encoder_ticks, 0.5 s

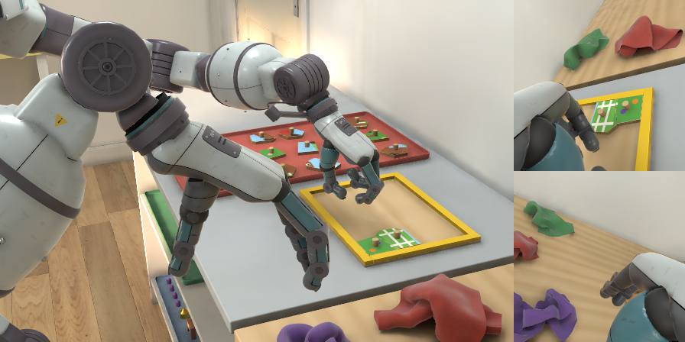R joints 63 54 -7 118 53 -98 27, 681 -397 263, 0 0 -100, 100 0 0, 119, tips 21 -14 152, 30 130 154, 6 130 155. L joints 79 47 -54 100 55 -59 13, 800 181 52, 5 -2 -100, -85 52 -5, 9, tips 24 -37 133, 26 -79 135, 9 -54 93. Torso joints 411. Base. Camera 787 -1026 654, -13 90 -41, 99 12 -4
2759,2659,1964,3396,2650,937,2357,119,21,-14,152,30,130,154,6,130,155,2943,2577,1435,3185,2677,1375,2199,9,24,-37,133,26,-79,135,9,-54,93,411,0,0,2048

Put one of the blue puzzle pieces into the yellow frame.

2762,2659,1963,3396,2649,935,2357,119,21,-14,152,30,130,154,6,130,155,2868,2760,1453,3324,2757,1447,2170,9,25,-37,133,26,-80,135,9,-54,93,410,0,0,2048
